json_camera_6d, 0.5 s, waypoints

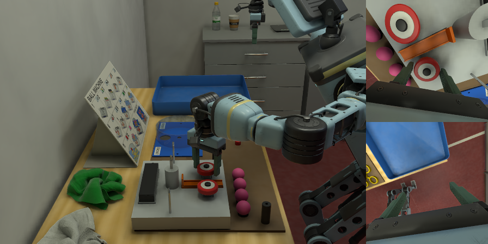R 337 -395 1838, 3 90 42, 16 -42 89, 110. L 73 142 1209, 3 91 42, -78 -24 58, 67. Base. Camera 728, -3 -90 -42
{"right": {"position": [0.337, -0.395, 1.838], "rotation": [-0.987, -0.041, 0.154, 0.157, -0.424, 0.892], "gripper": 0.110}, "left": {"position": [0.073, 0.142, 1.209], "rotation": [-0.630, 0.348, -0.694, -0.776, -0.243, 0.582], "gripper": 0.067}, "base": [0.000, 0.000, 0.000]}

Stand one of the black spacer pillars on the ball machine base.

{"right": {"position": [0.336, -0.395, 1.838], "rotation": [-0.987, -0.041, 0.154, 0.157, -0.424, 0.892], "gripper": 0.110}, "left": {"position": [0.073, 0.122, 1.202], "rotation": [-0.630, 0.348, -0.694, -0.776, -0.244, 0.582], "gripper": 0.067}, "base": [0.000, 0.000, 0.000]}
